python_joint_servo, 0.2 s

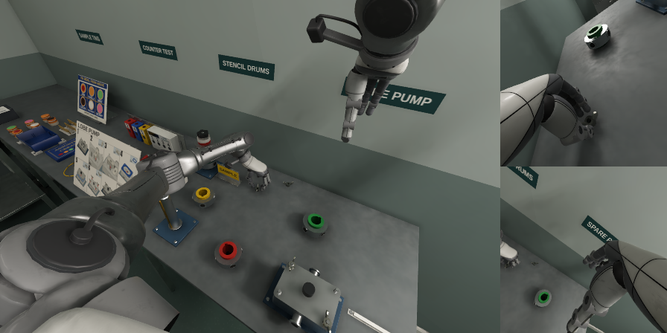R joints 113 36 -71 93 -100 91 -99, 558 74 508, 0 0 -100, 100 0 0, 104, tips 9 -10 133, 25 112 135, 7 113 135, -11 113 131. L joints 45 45 -42 58 97 -64 -69, 701 359 27, 0 0 -100, -32 95 0, 24, tips 15 -30 134, 25 -70 135, 7 -70 135, -11 -43 72. Torso joints 854. Base. Head 31 41. Camera 129 46 720, 64 39 -66, 52 -85 0
right.servo_j([1.968, 0.628, -1.245, 1.623, -1.744, 1.588, -1.725])
right.gripper.move(0.104)
right.move_thumb(0.009, -0.010, 0.133)
right.move_index(0.025, 0.112, 0.135)
right.move_middle(0.007, 0.113, 0.135)
right.move_ring(-0.011, 0.113, 0.131)
left.servo_j([0.783, 0.783, -0.732, 1.013, 1.696, -1.125, -1.203])
left.gripper.move(0.024)
left.move_thumb(0.015, -0.030, 0.134)
left.move_index(0.025, -0.070, 0.135)
left.move_middle(0.007, -0.070, 0.135)
left.move_ring(-0.011, -0.043, 0.072)
torso.move(0.854)
base.move(0.000, 0.000, 0.000)
head.move(0.549, 0.719)

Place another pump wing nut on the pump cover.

left.servo_j([0.780, 0.765, -0.731, 0.984, 1.690, -1.116, -1.224])
left.move_middle(0.007, -0.071, 0.136)
left.move_ring(-0.012, -0.043, 0.071)
